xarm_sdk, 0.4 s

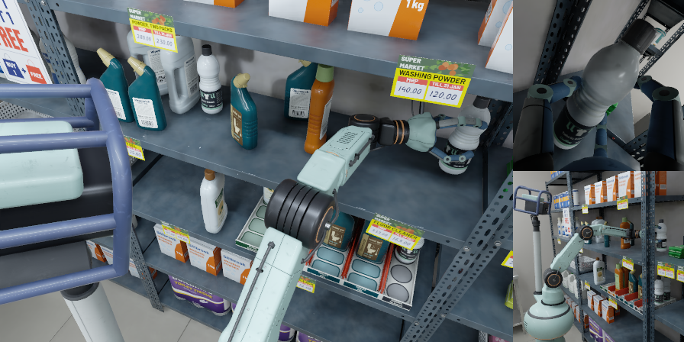R 679 -308 523, 38 -92 2, -92 -38 4, 78, tips 0 -36 148, 41 33 147, -41 32 147. Base. Camera -178 -136 1071, 66 30 -69, 41 -91 0
arm.set_servo_cartesian([679.1, -307.6, 523.3, 58.5, -87.4, 53.8])
arm.set_gripper_position(465)
arm.move_thumb(0.0, -35.6, 147.6)
arm.move_index(40.9, 33.1, 147.0)
arm.move_middle(-41.5, 31.9, 147.0)
base.move(0.0, 0.0, 0.0)

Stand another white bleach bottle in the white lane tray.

arm.set_servo_cartesian([581.6, -298.0, 525.2, 65.6, -87.4, 49.9])
arm.set_gripper_position(375)
arm.move_thumb(0.0, -7.9, 137.3)
arm.move_index(32.4, 16.0, 146.1)
arm.move_middle(-32.2, 16.4, 145.9)
base.move(-0.1, 0.0, 0.0)
